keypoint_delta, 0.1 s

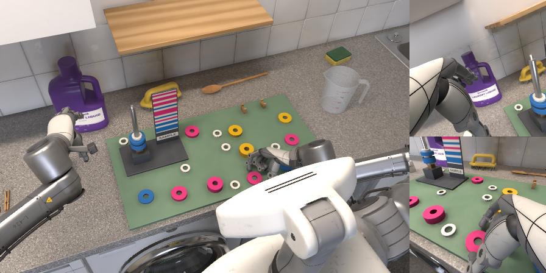R 187 1027 685, -49 82 -30, -51 1 86, 33, tips 14 16 125, 16 84 126, 7 47 80, -11 43 72. L -310 809 661, 13 91 40, 34 34 -88, 104, tips 9 10 133, 25 -112 135, 6 -113 135, -11 -113 131. Camera 1054, 2 77 64, 100 -3 0

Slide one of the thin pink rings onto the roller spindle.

R501506500495500507502499495t501504498i501495498m500499500r500500500 L500500500m500500500
